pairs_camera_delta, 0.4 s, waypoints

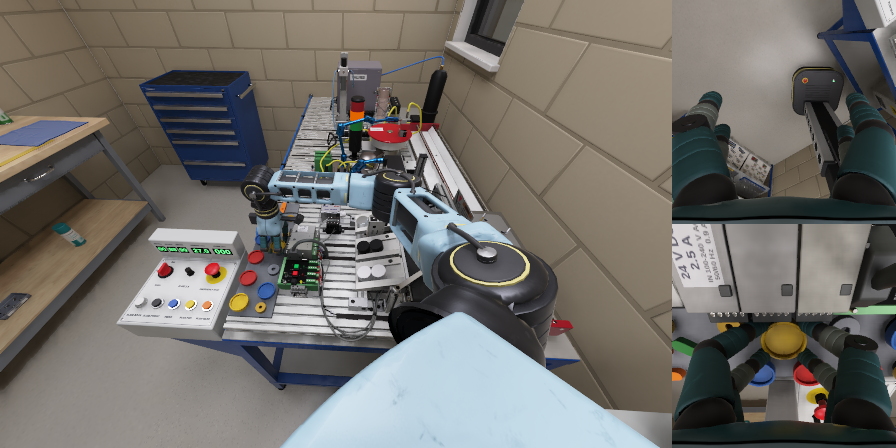R -175 62 674, 0 70 72, -5 72 -69, 26, tips 19 -21 131, 19 21 131, -19 21 131, -19 -22 131. L -443 235 143, 0 70 72, 70 -51 50, 112, tips 19 66 131, 19 -66 131, -19 -66 131, -19 66 131. Base. Head -46 46. Camera 571, 0 -70 -72

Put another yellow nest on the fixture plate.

R: position x=+20 y=-63 z=-65 rotation rx=+0.0 ry=-0.4 rz=-0.3 grip=-15 thumb thumb_x=+0 thumb_y=+10 thumb_z=-3 index index_x=+0 index_y=-14 index_z=-5 middle middle_x=+0 middle_y=-15 middle_z=-5 ring ring_x=+0 ring_y=+15 ring_z=-5 | L: position x=+0 y=+0 z=+0 rotation rx=+0.0 ry=-0.1 rz=+0.1 | base forward=+0 left=+0 turn_left=+0.0 | head pan=-0.2 tilt=-0.4
